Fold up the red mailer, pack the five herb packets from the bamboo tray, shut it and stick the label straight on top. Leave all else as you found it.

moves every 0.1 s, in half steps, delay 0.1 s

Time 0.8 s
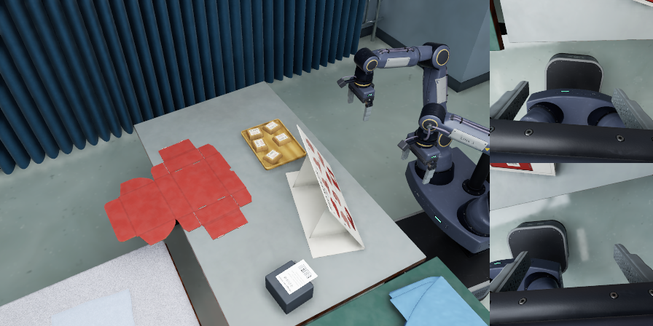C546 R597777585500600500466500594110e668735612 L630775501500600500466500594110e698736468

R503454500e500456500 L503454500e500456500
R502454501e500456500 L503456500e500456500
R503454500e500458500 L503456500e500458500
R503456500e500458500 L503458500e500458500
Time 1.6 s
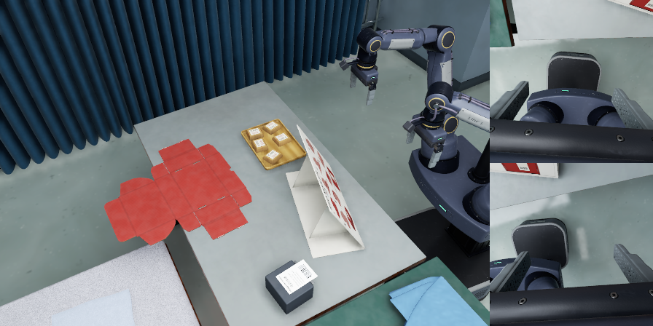C546 R597759585500600500466500594110e668717612 L630757501500600500466500594110e698717469

R503458500e500458500 L503458500e500460500
R503458500e500458500 L502458501e498460499
R501456498e498458499 L502456501e498458499
R501458498e500458500 L501458498e500456500
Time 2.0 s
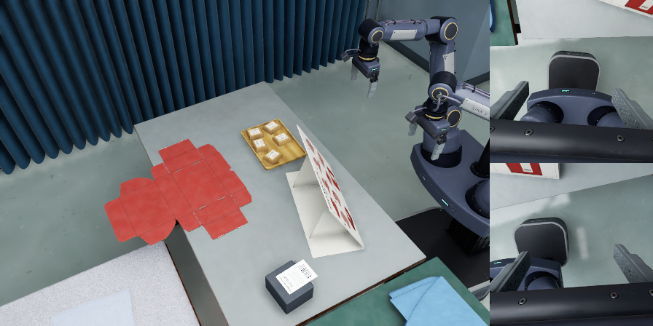C546 R597751585500600500466500594110e669711612 L630749501500600500466500594110e698711468

R503458500e500456500 L503458500e502456501
R504458501e500458500 L503458500e500458500
R503454500e500458500 L503456500e500458500
R503452500e498456499 L503454500e498456499
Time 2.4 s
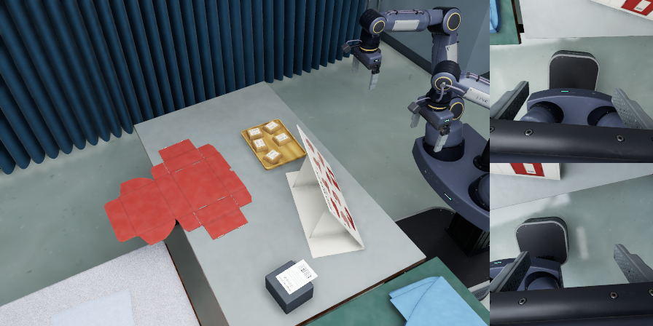C546 R597741585500600500466500594110e669699612 L629739501500600500466500594110e698699469

R503456500e500456500 L503456500e500456500
R503458500e500458500 L503458500e500458500
R503456500e500458500 L503456500e500458500
R503458500e500458500 L503458500e500458500
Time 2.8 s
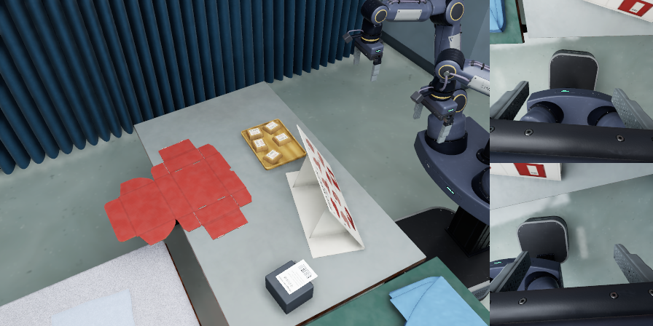C546 R597732585500600500466500594110e669690612 L630729501500600500466500594110e698690469

R503464500e500458500 L503464500e501458498
R502472501e502460501 L503472500e501460498
R503480500e500474500 L503482500e501474498
R503490500 L503490500
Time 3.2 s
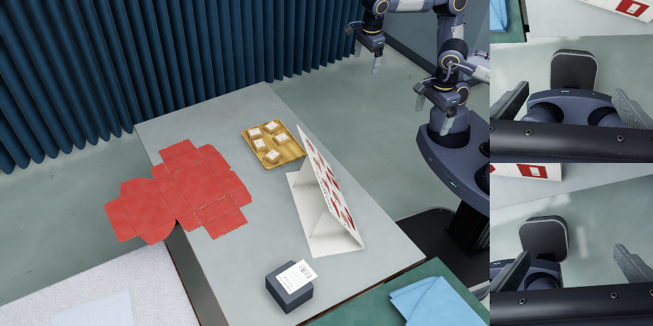C546 R597726585500600500466500594110e669682612 L630724501500600500466500594110e699682468

L503496500
hold
hold
hold
B501497500
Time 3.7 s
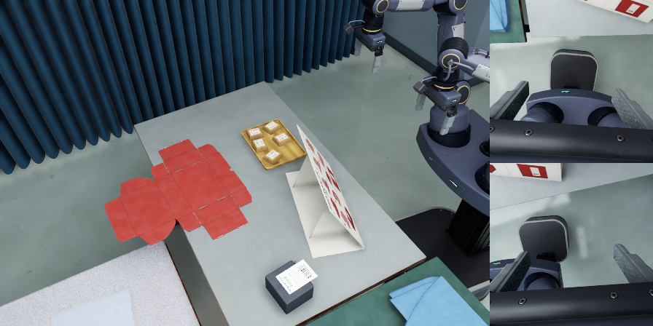C546 R597725585500600500466500594110e669682612 L630723501500600500466500594110e698682468

B502490501
B503482502
B504475503
B506468503
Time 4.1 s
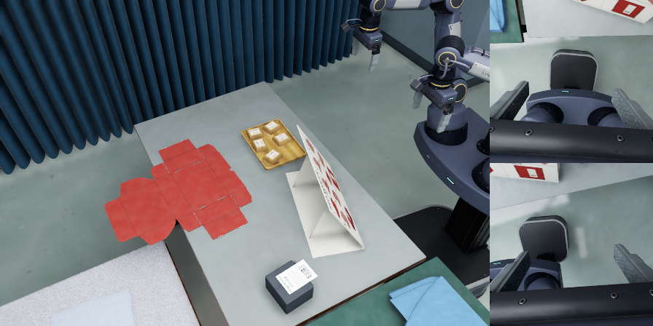C546 R593725590500600500466500594110e665682618 L626723506500600500466500594110e695682474

B508461504
B509454505
B510448505
B511444505
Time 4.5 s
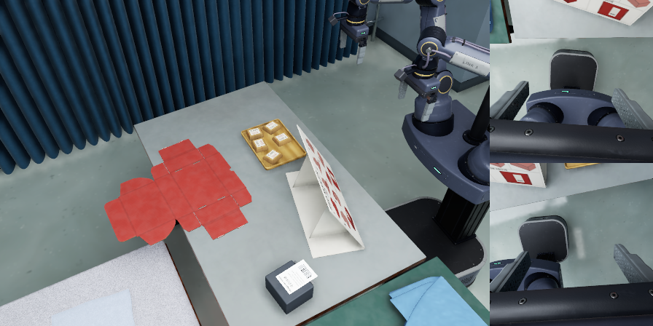C546 R583725605500600500465500594110e654682634 L617723522500600500465500593110e686682491

B512439506
B512435507
B513433507
B513430507
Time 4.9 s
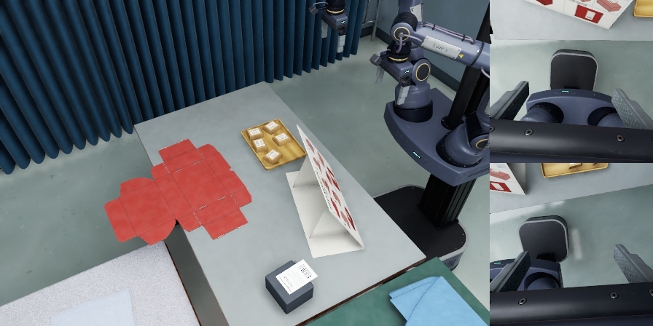C546 R568725626500600500463500593110e638682656 L603723544500600500463500593110e673682514

B514428507
B514427508
B514429507
B513430507
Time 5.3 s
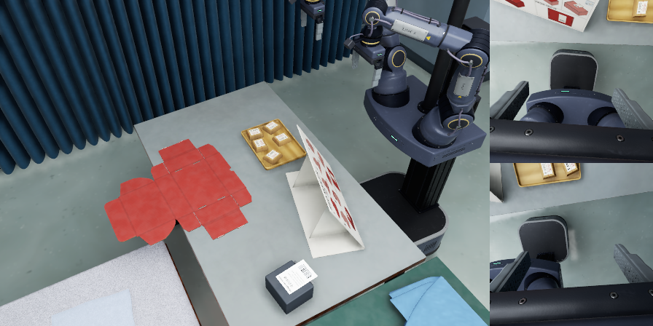C546 R550725650500600500461500592110e620682681 L587723569500600500461500592110e658682540

B513432507
B513435507
B512438506
B511443506
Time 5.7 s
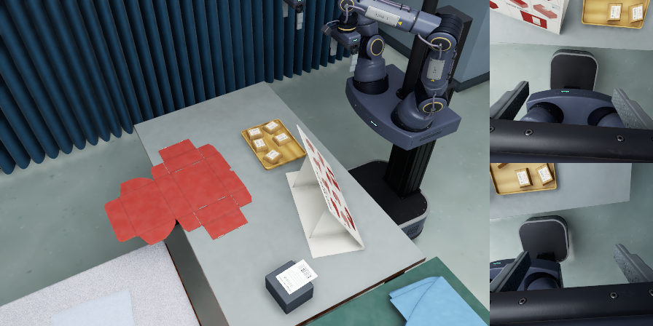C546 R535725669500600500459500591110e606682699 L574723588500600500459500591110e647682558

B510448506
B509454505
B507461503
B506466503
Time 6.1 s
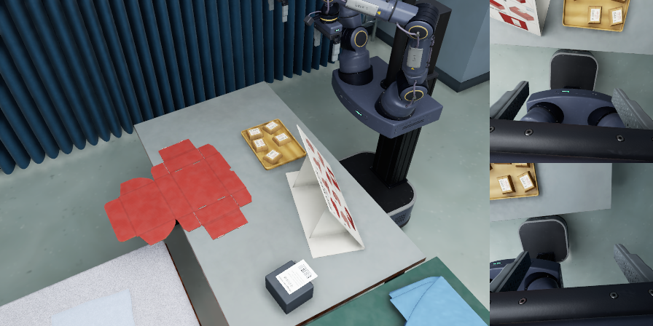C546 R521725686500600500458500591110e590682720 L561723606500600500458500591110e633682580

B505474503
B504481502
B502490501
B502495500
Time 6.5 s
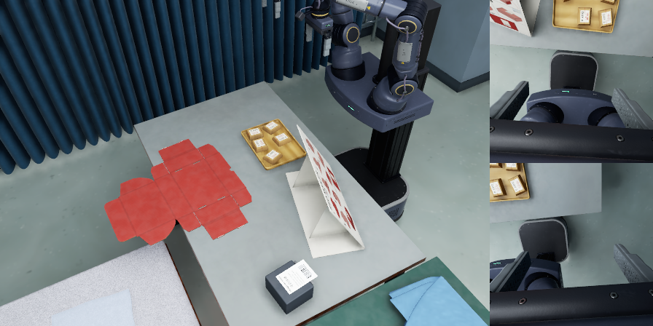C546 R515725693500600500457500590110e585682726 L556723613500600500457500590110e629682586

B508490501
B518478501
B527466502
B533460502
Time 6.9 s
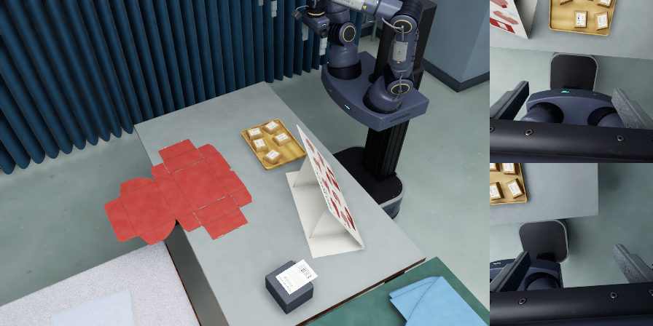C546 R510725695500600500457500590110e579682729 L551723615499600500457500590110e623682589

B533459502
B529464502
B521474502
B511487501
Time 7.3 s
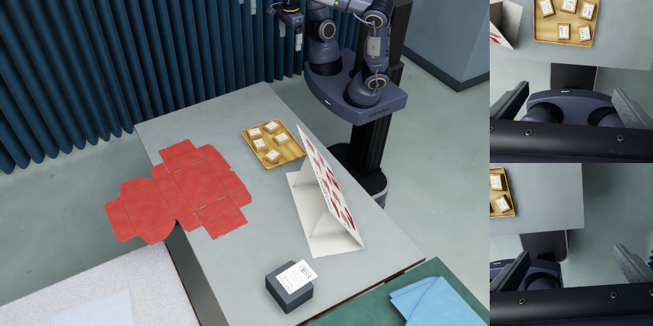C546 R487726705501600500456500590110e557682739 L529723625500600500456500590110e602682600

B507497500
B513500500
B525501500
B538500500
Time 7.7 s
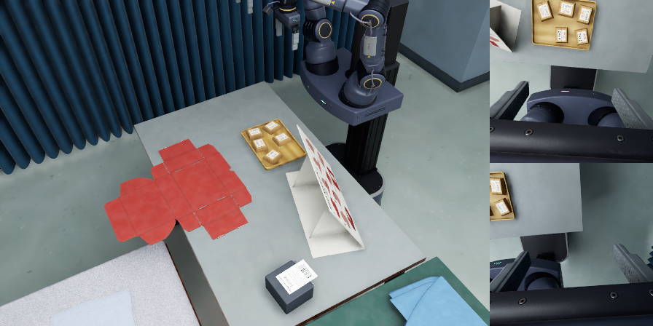C546 R484725703500600500456500590110e551682737 L526723623499600500456500590110e596682598

B549500500
B557500500
B562500499
B565500499
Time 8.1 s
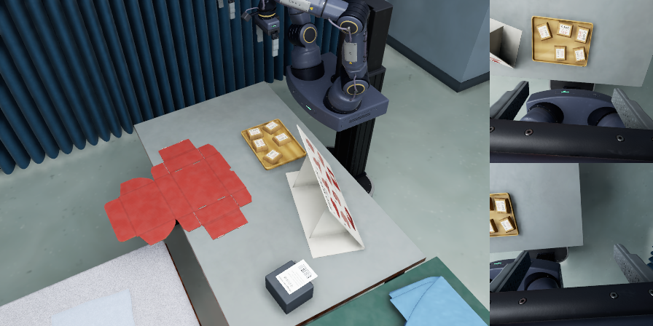C546 R465725694500600500456500590110e536682730 L507723614500600500456500590110e581682590

B568500500
B565500500
B561500500
B557500500
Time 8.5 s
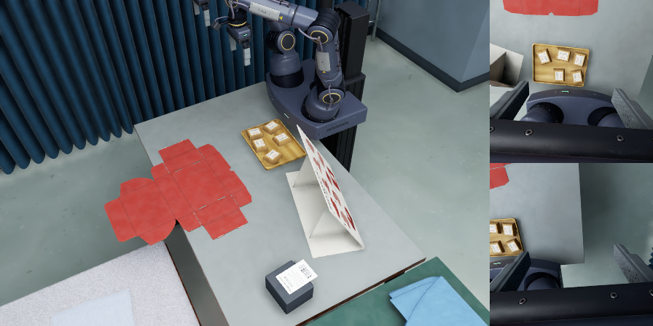C546 R437725680500600500456500590110e505682715 L478723601500600500456500590110e550682575

B548500500
B540500500
B530500500
B517500500
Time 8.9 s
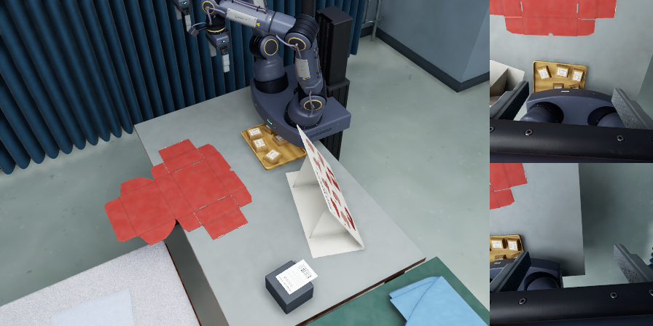C546 R421725673500600500456500590110e490682708 L462723593500600500456500590110e535682568

hold
hold
hold
hold
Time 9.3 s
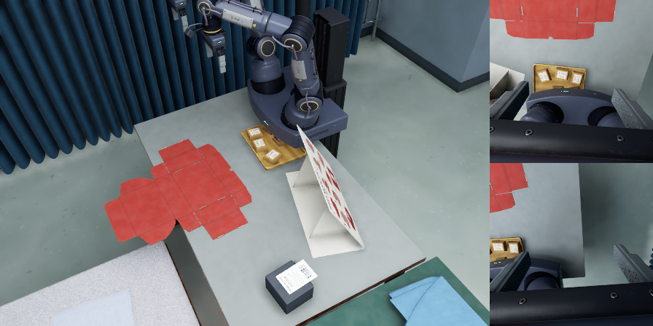C546 R421725672500600500456500590110e489682707 L462723593500600500456500590110e534682567

hold
hold
hold
R493536475500478500460 L509538454500520500460
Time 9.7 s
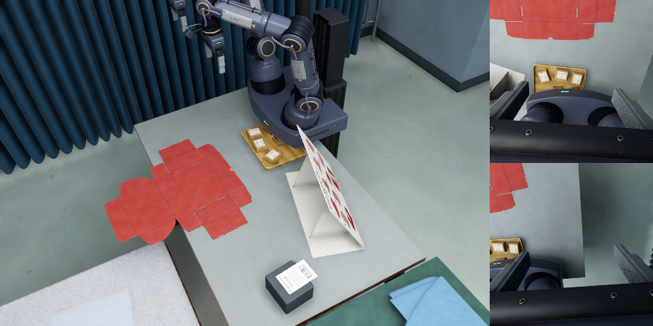C546 R420725672500600500456500590110e488682707 L461723592500600500456500590110e533682567

R484576448500458503460 L513578405499538502460
R479592435500450503460 L515594382499546502460
R480590436500448503500 L519592384497548500500
R480592440500448503460 L517594386497548500460
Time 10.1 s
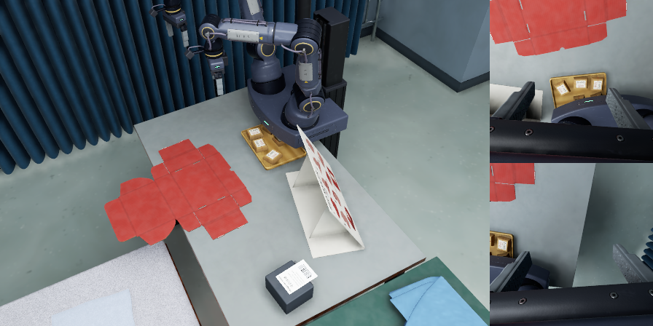C546 R415743660499600501429499570093e482683703 L463741571500600499486501599080e541683562

R480590440500448503460 L516592388497548500460
R479590437499448502460 L517592386497548500460
R479590437499448502460 L516592388499546502460
R481592439499448502460 L517594386499548502463
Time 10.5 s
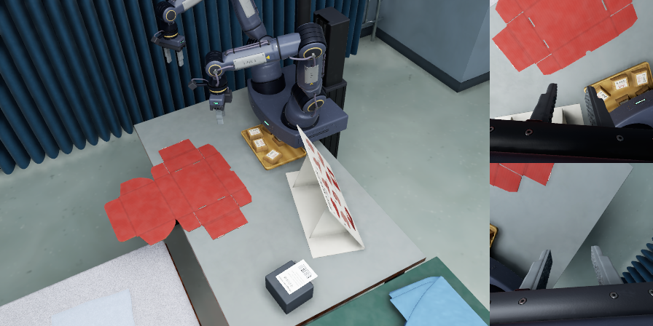C546 R410763648498600500408498539037e470685695 L466761547499600499520501598023e542685557

R479592437499448504463 L517594386496548502500
R480588440499450504500 L515590389496546502500
R478592439500448503500 L516592388496548502500
R478590439499448502500 L513592388497548500500
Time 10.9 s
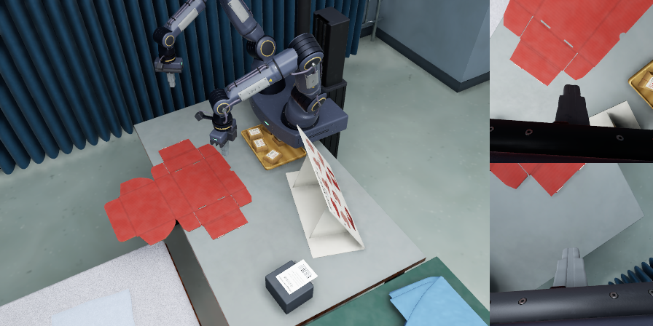C546 R406780636497600500400497506000e461690689 L468779525498600498549503587000e539689551

R478590439498450503500 L513592388497548500500
R478590439499450504500 L515592386498548503500
R480590440500448503500 L515592389498546503500
R482584444499452502500 L513586395496544502500
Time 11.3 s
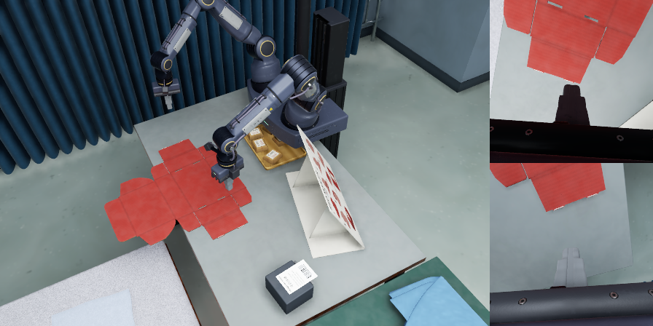C546 R400802621496600499407496465000e444703676 L471802498496600498578504562000e531703534

R483572452499458502500 L509574410497538500500
R488548469499472502500 L507548440497526500500
R494526485499486502500 L504524468499516502500
R498508496499494502500 L500506487
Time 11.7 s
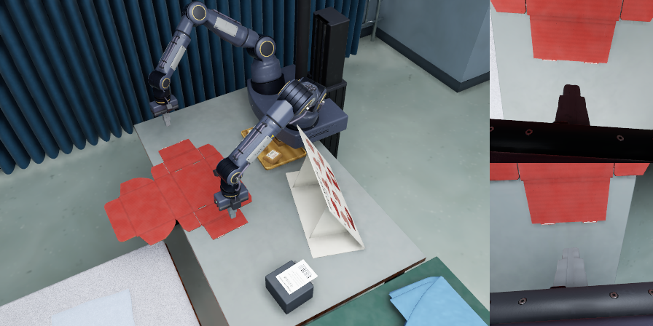C546 R397814614496600497417495445000e438712670 L472814484496600498589505545000e529714525

hold
hold
hold
hold
hold
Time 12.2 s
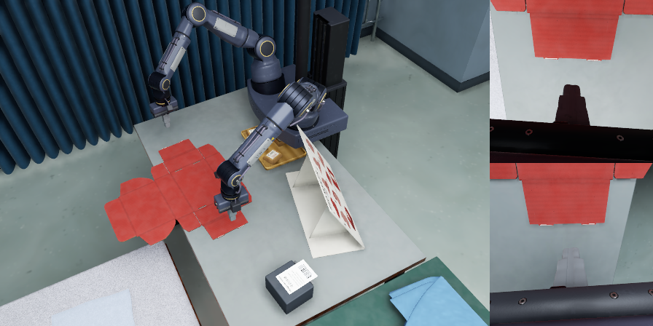C546 R397814613496600497417495444000e437713669 L472814483495600498590505544000e529715525

L502496504
R502498504 L501496506
hold
R500498503
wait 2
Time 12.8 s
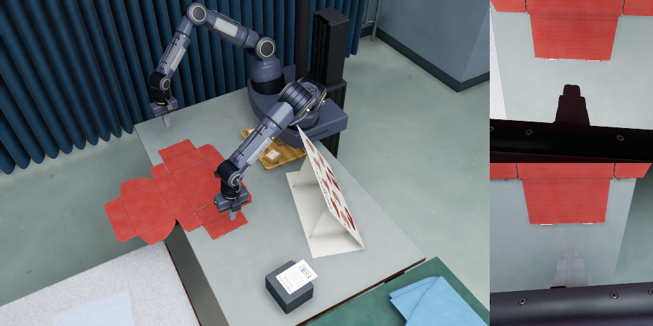C546 R397814614496600497417495444000e437712670 L472814484495600498590505544000e529715525

R502534501 L498532503
R503568502 L495566504497500500500
R503586502 L495586504498502499500
R502580501499502502500 L495580504
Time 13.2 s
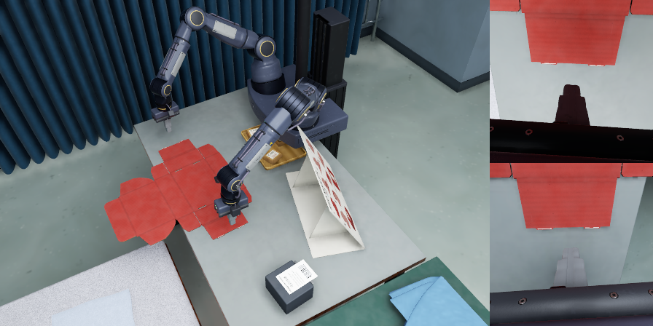C546 R397825613496600497417495444000e434718667 L471825484496600498590505543000e526720522

R502574501 L498574503
R502562501 L498560503
R502542501 L500542503
R502528501 L502528501
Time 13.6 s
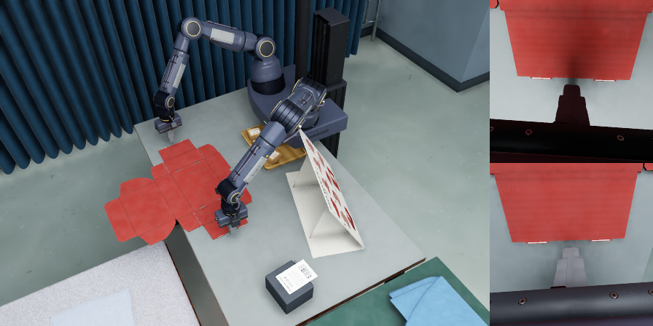C546 R397838613496600497417495445000e431725664 L470838484496600498590505543000e523727520

R500512503 L502512501
R500506503
hold
hold
R507504490 L495504514
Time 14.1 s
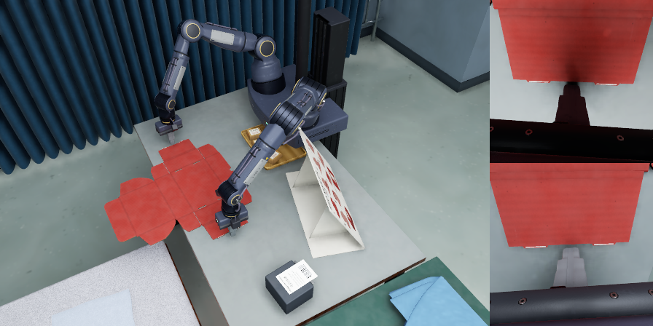C546 R397840613495600497417494445000e431727663 L470839484496600498590505543000e522729519

R514500481499500502500 L489500524498500503500
R516498475489500514500 L486498529492500517500
R514496485480500527500 L489496522486500532500
R515496484474502535500 L488496523483498540500
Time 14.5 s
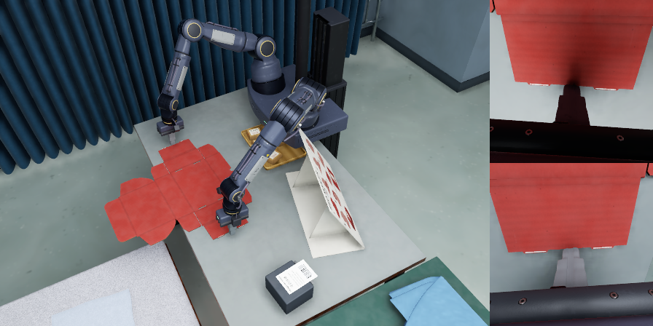C546 R398839612484598492418483446000e434722660 L470839486485598490589518543000e525725520

R515496484473506533500 L488494523484494538500
R515492484479512522500 L489492524491488528500
R518490489486516509500 L489490529497484518500
R528492516490512503500 L491492553
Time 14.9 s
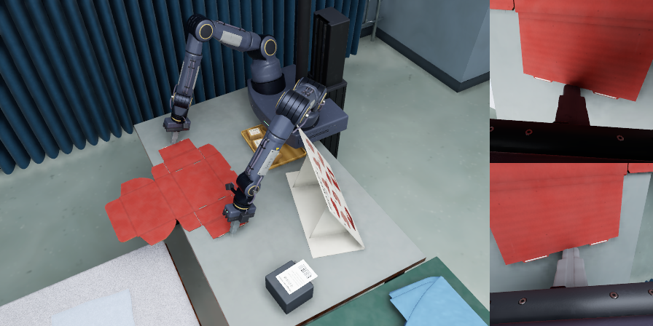C546 R399838612465592485418462457000e448714643 L470838486469592477579539548000e525719523

R537496547493506500500 L496496579504502505500
R542498564494502498500 L500500594506508502500
R542498564495500496500 L500500594504508501500
R542498564495500496500 L499502596504508501500
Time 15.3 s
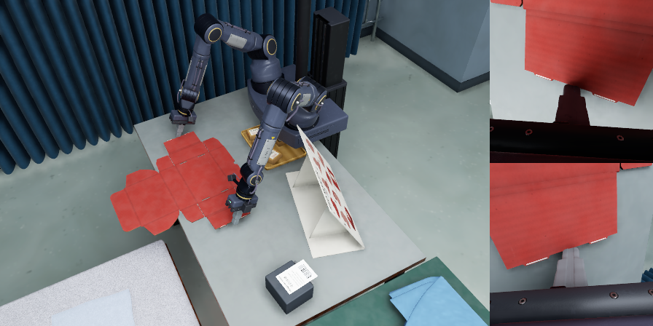C546 R405838628463592486416461462000e455711637 L472837499468592477579540547000e518712532

R541498565494502498500 L499502596506508502500
R543500567 L500502597506508502500
R542500564494500498500 L500502597505508504500
R541502565494500498500 L500502597506508502500
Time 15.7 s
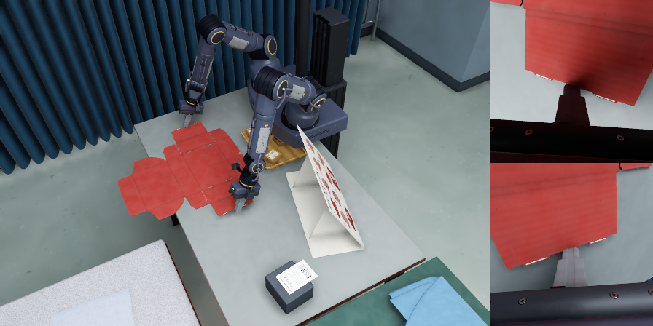C546 R412837645462592488415460465000e458711635 L475837514467592478580540545000e508708542

R539500559492500497500e486506509 L501500593506510502500
R529494531487498490500e471488543 L498494570516510505500
R517486498479492485500 L492488544525510506500
R512478477476490482500 L490478527528510506500
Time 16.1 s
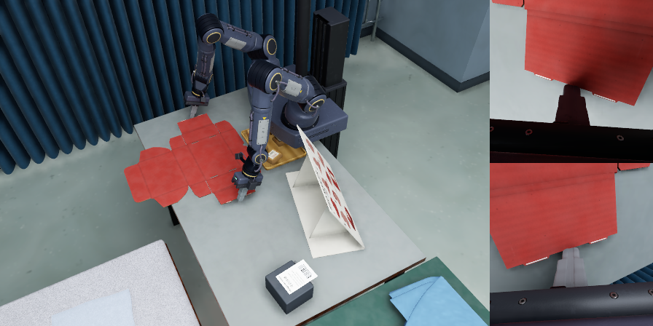C546 R416836656466593483413462468000e453709642 L477836524465593485581538545000e511705541

R511474476479490482500 L488474526526510505500
R511472471486490482500 L487470525520510500500
R513470470493488482500e508466563 L484470528516510495500
R512474467505490484500e528478499 L485474531511508486500
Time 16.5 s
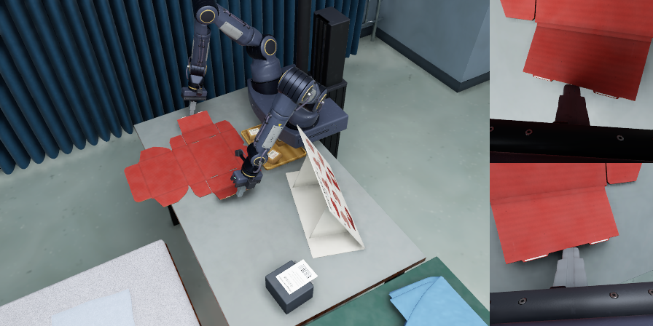C546 R417831654477594475411469467000e450702659 L476831526466594498583531545000e530706531

R513480470514494485500e542490444 L485480531505506479500
R511488476510496490500e531500448 L488490526
L491500518502504497500
hold
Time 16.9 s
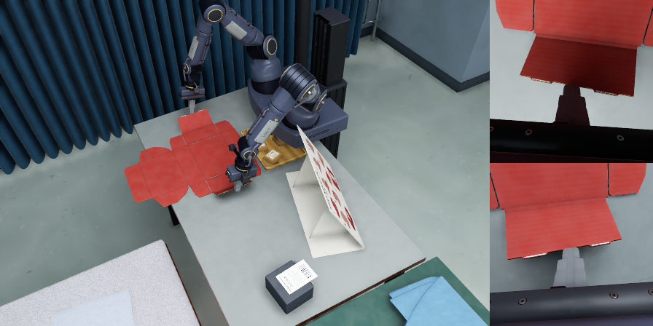C546 R418826651485597482410479462000e458698653 L474827528476597500587521544000e531704533

hold
hold
hold
R492506517506498512500 L510506487501500496500
R483506542517500525500e484490548 L522506464497500490500
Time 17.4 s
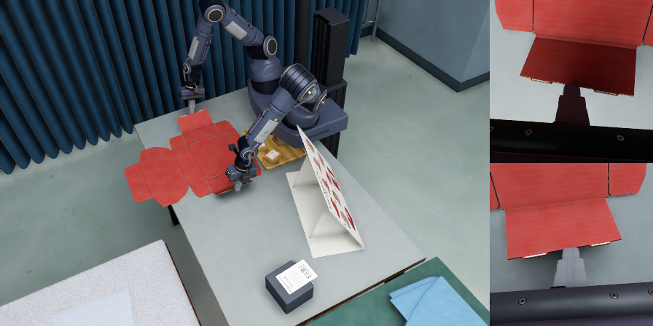C546 R418827651485597482410479462000e458698653 L474827528477597500588521543000e531704533

R486498539517502525500e514502478 L515496464496500489500
R485480514511500523500e547512410 L497484480494502491500
R471472486511498526500e553514408 L475482487495502494500
R449480467527498525500e533510449 L439486482495500494500
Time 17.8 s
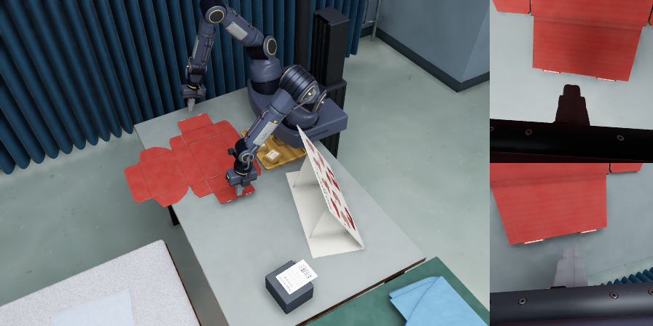C546 R414825656467594493415467458000e463699644 L475826522484599497590516541000e530705533

R431490452539500521500e495508494 L407490478496500495500
R429496438530500513500 L402496485496500495500
R444500438514504498500 L415502494
R446500438506504489500 L419504502
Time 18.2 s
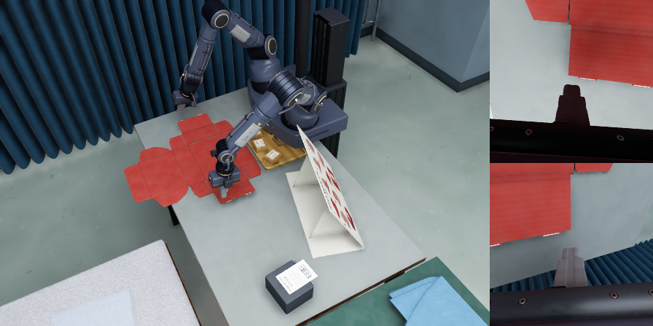C546 R401824645457590512419468451000e456701650 L457825518488599494590513541000e517711532

R440506426500504480500 L405506504501500498500
R431512409493506472500 L386510505501500496500
R425520402487504468500 L378516504501502496500
R426526408484498468500 L386522503502506494500
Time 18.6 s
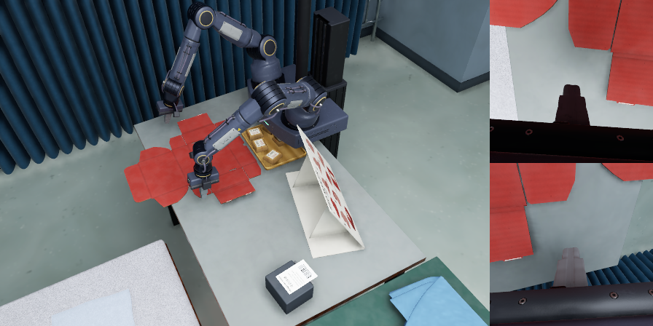C546 R387826628473596512413481455000e439715659 L435827520491599495591511541000e501724534

R432534420483494470500 L400530498502508494500
R441544432482492474500 L416542495502508497500
R459550455486492482500 L444546496501508498500
R481548479 L475544497
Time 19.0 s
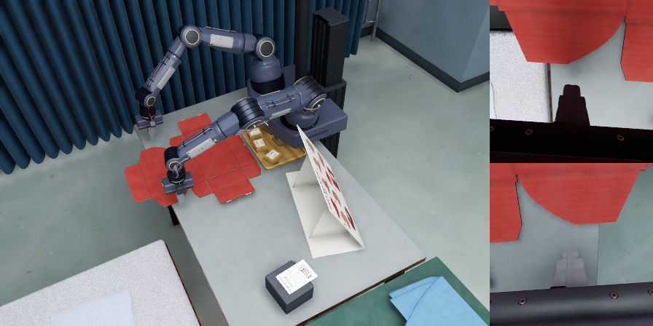C546 R373834612494600499412494453000e427739658 L415834519495600498593506536000e486743538

R500534487 L491532506
R511512478 L492512521
R513500472 L487502530
R510500480
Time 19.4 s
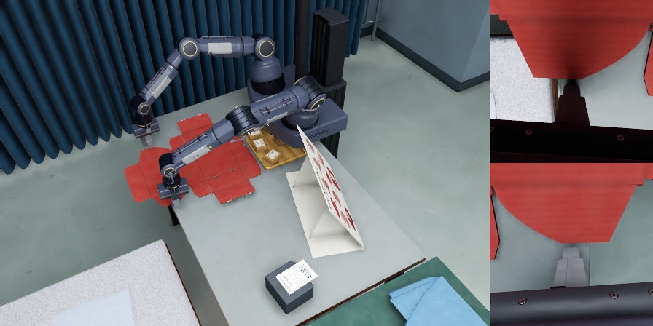C546 R373840608496600498412495452000e427743655 L412839522495600497594506535000e484747540

hold
hold
R508498486489500514500 L492500517497500518500
R509496484480500530500 L491498518489500534500
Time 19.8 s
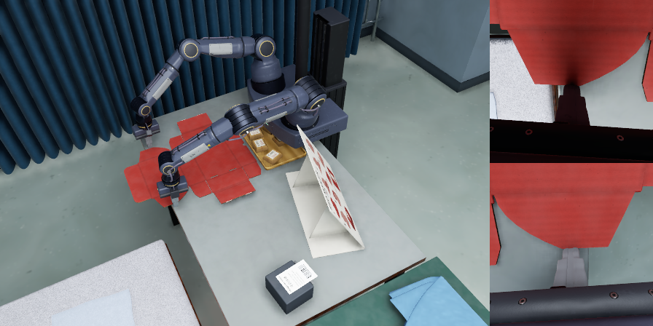C546 R372840608494600499412494452000e428741655 L412839522495600495593506535000e485744540

R510494483475502537500 L492498521486496542500
R512494484475506534500 L492496521487492540500
R513492482481512523500 L493494522493488530500
R513488482486516512500 L493492522501484518500
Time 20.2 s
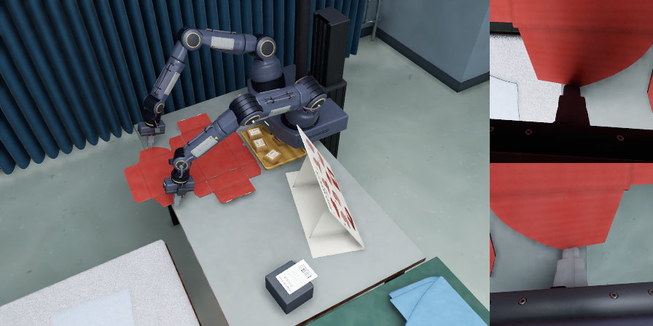C546 R372839608470595488416468457000e431731656 L412839522472595484587532536000e489733540

R513484482483510500500 L493486522512490511500
R513478482478500489500 L493480522523500509500
R511474481479492485500 L491474523527506507500
R510472480482490484500 L492472521526508505500
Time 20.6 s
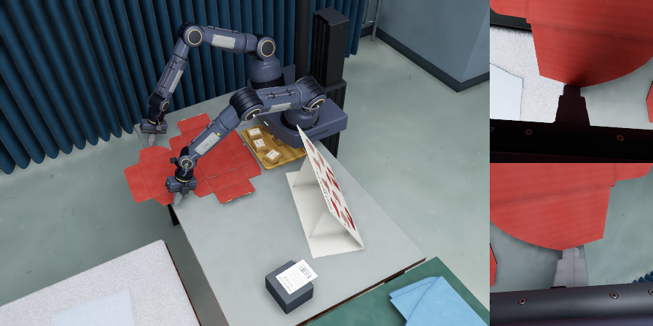C546 R373836608468593480413463467000e431727661 L412836522465593488581537545000e493731537

R513470480488492483500 L491470523522510501500
R514472478495492484500 L489472524516508495500
R516472472499492484500 L487472530513506490500
R518476469502494484500 L484474535511504488500
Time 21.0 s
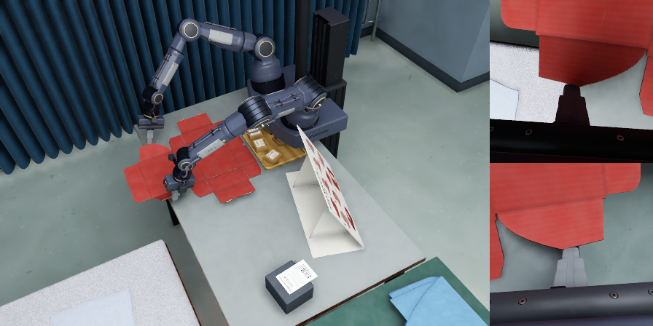C546 R374830605480594474411471464000e429729667 L411831525467594501584529545000e496733533

R523478459502496484500 L481478546513504490500
R529484451500496483500 L477484555516504489500
R530490445498498486500 L474490558512504494500
R528498449496500492500 L475496554510502500500
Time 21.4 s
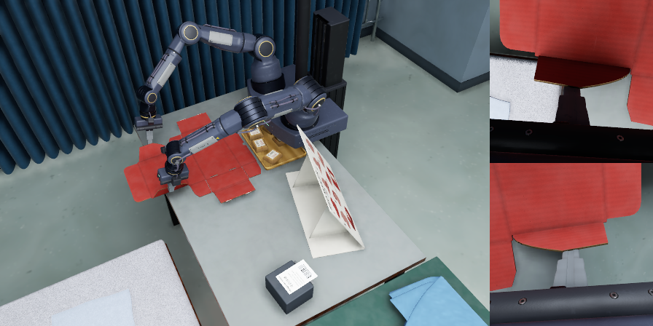C546 R378826596492596474409482462000e429732662 L407827534475596510588518545000e491736537

R528508449492500497500 L475508554508500503500
R526520452492500497500 L477520551506500505500
R523534459 L482534544505500504500
R518540469 L486540532
